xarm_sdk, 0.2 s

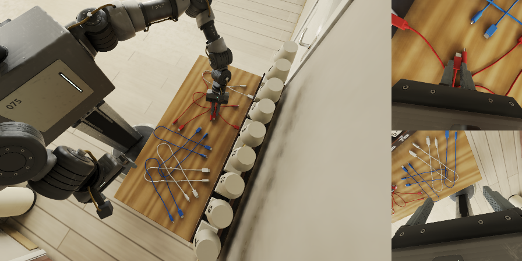R 456 -31 1210, 0 0 -100, 0 -100 0, 110. L 440 459 873, 26 -46 -85, -87 -50 0, 16. Camera 668 110 1728, -26 23 -94, 74 67 -4
right.set_servo_cartesian([456.0, -31.0, 1209.8, 180.0, 0.0, 0.0])
right.set_gripper_position(850)
left.set_servo_cartesian([439.9, 459.3, 873.3, 179.8, -32.0, -59.8])
left.set_gripper_position(122)

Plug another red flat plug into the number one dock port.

right.set_servo_cartesian([455.9, -31.1, 1209.9, 180.0, 0.0, 0.0])
left.set_servo_cartesian([441.3, 470.0, 910.0, 179.8, -32.0, -55.8])
left.set_gripper_position(0)
